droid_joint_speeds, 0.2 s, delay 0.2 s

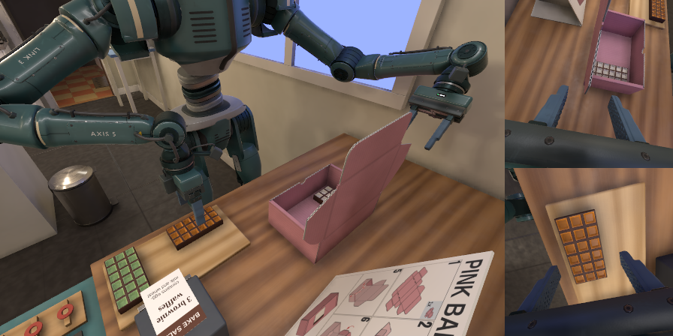R joints 30 67 -67 132 47 -79 -24, 287 -259 91, 8 -3 -100, 100 -4 8, 84. L joints 50 25 -18 58 72 -103 -82, 566 227 210, -4 -64 -77, -100 6 1, 58. Torso joints 483. Base. Camera 694 -396 514, -62 51 -60, 65 76 -3

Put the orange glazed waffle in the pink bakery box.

[-0.15, -0.13, -0.11, -0.25, -0.24, 0.21, -0.01, 0.23, 0.00, 0.00, 0.00, 0.00, 0.00, 0.00, 0.00, 0.48, 0.000, 0.000, 0.000, 0.00]
